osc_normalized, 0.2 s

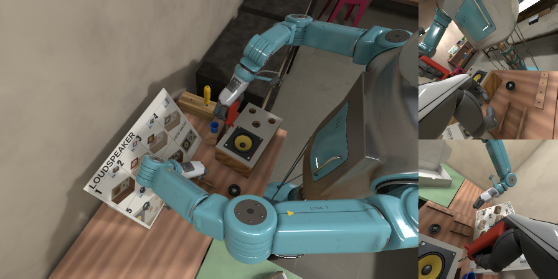R 453 -30 1108, 1 0 -100, 57 82 1, 35, tips 16 20 124, 21 70 125, 5 71 125. L 501 201 1003, 0 0 -100, 63 78 0, 5, tips 17 -33 107, 18 -61 108, 6 -44 74. Base. Camera 378 436 1734, 15 -48 -87, -95 -30 0

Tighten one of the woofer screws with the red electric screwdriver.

[-0.215, 0.109, -0.009, -0.003, 0.009, 0.215, 0.56, 0.000, 0.000, 0.000, 0.000, 0.000, 0.000, 0.000, 0.000, 0.000, 0.000, 0.000, 0.000, 0.000, 0.000, 0.000, 0.91, 0.000, 0.000, 0.000, 0.000, 0.000, 0.000, 0.000, 0.000, 0.000, 0.000, 0.000, 0.000]
